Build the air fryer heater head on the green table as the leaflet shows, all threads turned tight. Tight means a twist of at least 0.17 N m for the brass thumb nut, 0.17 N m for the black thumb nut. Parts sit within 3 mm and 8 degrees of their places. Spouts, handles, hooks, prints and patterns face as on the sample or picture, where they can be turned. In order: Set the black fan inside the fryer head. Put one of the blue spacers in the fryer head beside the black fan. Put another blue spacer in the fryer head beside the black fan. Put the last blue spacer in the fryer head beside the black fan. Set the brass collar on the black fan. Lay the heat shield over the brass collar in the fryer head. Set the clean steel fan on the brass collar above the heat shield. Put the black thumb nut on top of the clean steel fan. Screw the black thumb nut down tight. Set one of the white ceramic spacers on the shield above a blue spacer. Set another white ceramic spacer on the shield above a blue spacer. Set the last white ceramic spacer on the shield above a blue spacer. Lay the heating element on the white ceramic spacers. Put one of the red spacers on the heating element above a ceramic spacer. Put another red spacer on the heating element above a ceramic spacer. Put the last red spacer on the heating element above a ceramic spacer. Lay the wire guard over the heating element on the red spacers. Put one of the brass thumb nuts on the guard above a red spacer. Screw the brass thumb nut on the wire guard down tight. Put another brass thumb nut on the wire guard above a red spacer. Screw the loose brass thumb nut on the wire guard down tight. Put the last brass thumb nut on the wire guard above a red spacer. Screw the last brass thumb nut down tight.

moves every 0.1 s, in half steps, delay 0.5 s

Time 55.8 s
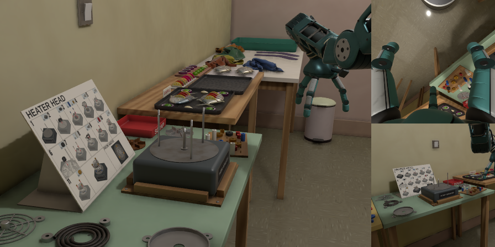C518 R600587558500600500400500509148t500416653i573542653m427542653e601536497

hold
R494498501500494500500t500506500i495497500m505497500
R484498504500484500500t500512500i490494500m510494500
R475496508500474500500i490494500m510494500
R469494511500466500500t500509500i491495500m509495500
R466494513500464500500t500506500i491495500m509495500
R468494513500464500500t500505500i491495500m509495500
R467494511502464500500t500505500i497498500m503498500
R467494511502462500500t500507500i497498500m503498500
R467496511500464500500t500500501i494497500m506497500
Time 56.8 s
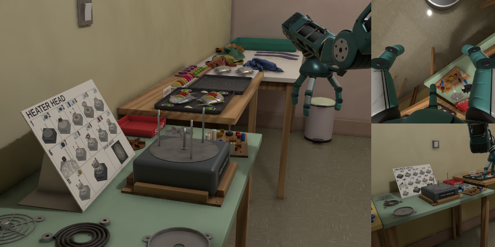C518 R596587559500600500400500495128t500427653i563536653m437536653e600536496

R465494511500464502500t500512501i478487499m522487499
R471496510500468502500t500501500i499500500m501500500
R479498507500476500500t500505499i497498500m503498500
R486498504500484500500t500497499i511506500m489506500
Rt500499499
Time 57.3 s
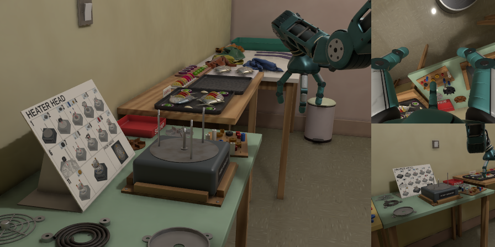C518 R588585562501600500407501462109t500437653i555531653m445531653e596536495

R498500500
R500500500
hold
hold
R500500498 B500500499
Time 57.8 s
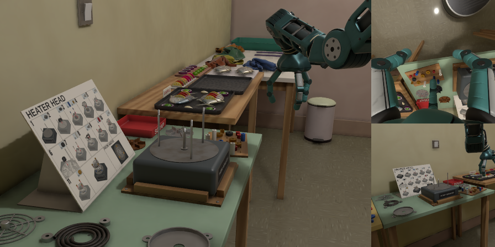C518 R582584565500600500418500442098t500440653i549528653m451528653e594536495

B501500498
B501500497
R502500498 B502500496
B502500495
R500500498500498500500 B503500494
R497498496 B503500494
R497500494500498500500 B503500493
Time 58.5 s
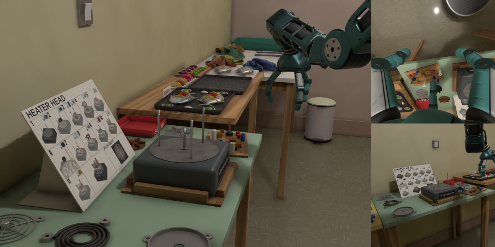C518 R582584564500600500418500443105t500439652i553530653m447530653e594536495

R495500495500498500500 B503500492
R495500495500496500500 B504500491
R497500492500496500500 B505500490
R495500491500496500500 B505500489
R493500491500496500500 B505500488
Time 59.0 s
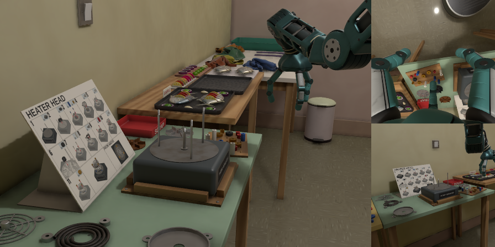C518 R583584565500600500418500443105t500439652i553530653m447530653e594536495

R493500491500496500500 B505500488
R493500491500496500500 B506500487
R490500489500496500500 B507500486
R490500487500494500500 B507500485
R490500487500494500500 B507500485
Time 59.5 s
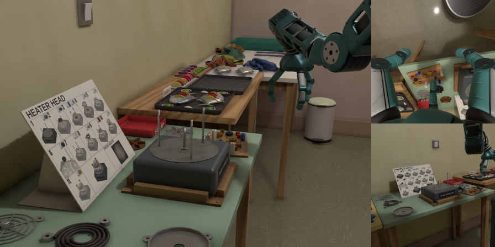C518 R584584565500600500417500444105t500439652i553530653m447530653e593538495

R490500487500494500500 B507500484
R490498487500494500500 B508500483
R490500485500494500500 B508500483
R488500486500494500500 B508500482
R486500484500494500500 B508500481
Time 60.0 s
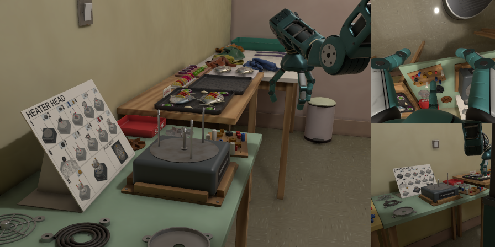C518 R584584566500600500417500444105t500439652i553530653m447530653e592539495

R486500486500494500500 B509500480
R486500484500492500500 B509500480
R486500484500492500500 B509500480
R485500482500492500500 B510500479
R485500482500492500500 B510500478
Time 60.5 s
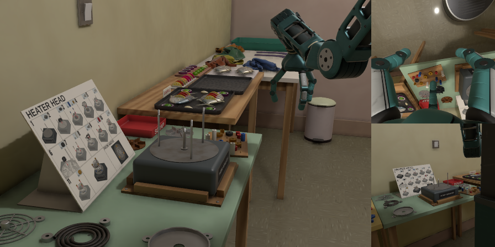C518 R585584566500600500417500445105t500439652i553530653m447530653e591542495

R483500482498492500500 B510500477
R483500482498492500500 B510500477
R483500480500492500500 B511500477
R481502481500492500500 B511500477
R481500481500490500500 B511500476
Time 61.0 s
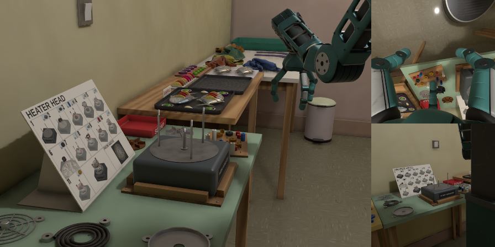C518 R586584566500600501416500445105t500439652i553530653m447530653e590544495

R481500481500490500500 B511500475
R481500479500490500500 B511500475
R481500481500492500500 B511500475
R481500479500492500500 B511500475
R479500479500490500500 B512500475
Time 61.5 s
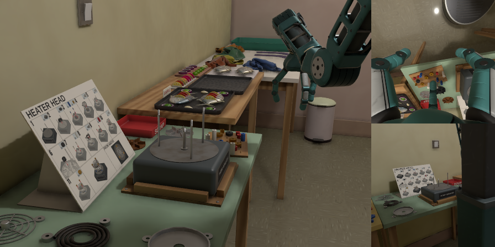C518 R587584566500600500416500446105t500439652i553530653m447530653e588547495

R479500479500490500500 B512500474
R479500479498490500500 B512500474
R479500479500490500500 B512500474
R481500479500490500500 B512500474
R480500477500490500500 B512500473
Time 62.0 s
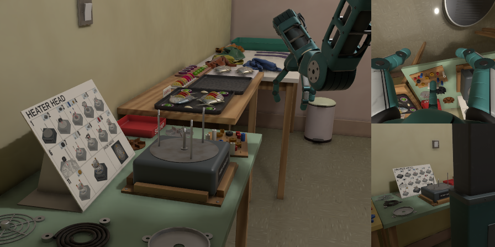C518 R587584566500600500415500447105t500439652i553530653m447530653e586549496

R479500479500490502500 B512500473
R479500479498490502500 B512500474
R477500479498490500500 B512500474
R477500479500490500500 B512500474
R478502477500490500500 B512499473
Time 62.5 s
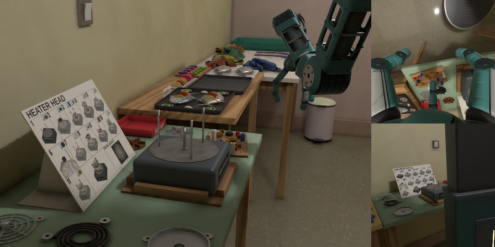C518 R587584566501600500415501447105t500439652i553530653m447530653e584552496

R479500479500488500500 B511499474
R479500479500488500500 B511499475
R477500479500490500500 B512499476
R476500477500490500500 B512499475
R477500479500490500500 B512499475
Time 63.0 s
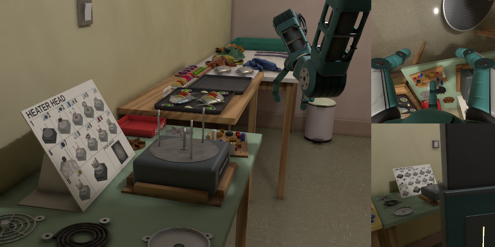C518 R587584565500600500415500447105t500439652i553530653m447530653e582554497

R479500479500490500500 B511499476
R479500479500490500500 B511500476
R479500479498490500500 B511500476
R481500479498490500500 B511499476
R481500481500492500500 B511499476
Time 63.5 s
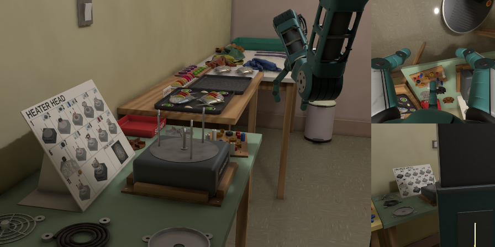C518 R587584565500600500415500447105t500439652i553530653m447530653e580556497

R479500483500492500500 B511500477
R479500483500490502500 B511500478
R479500481500490502500 B510500478
R479500481500490500500 B510500478
R481500483500492500500 B509500479
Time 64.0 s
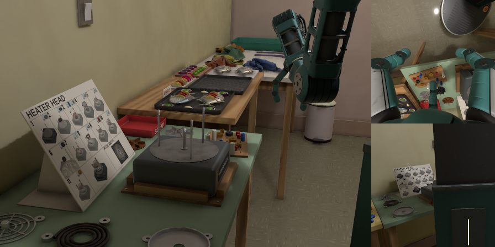C518 R587584565500600500415500447105t500439652i553530653m447530653e578557497

R481500483500492500500 B509500479
R481500483500492500500 B509499479
R484500484500492500500 B509500480
R484500484500492500500 B509500481
R482500485498492500500 B509500482
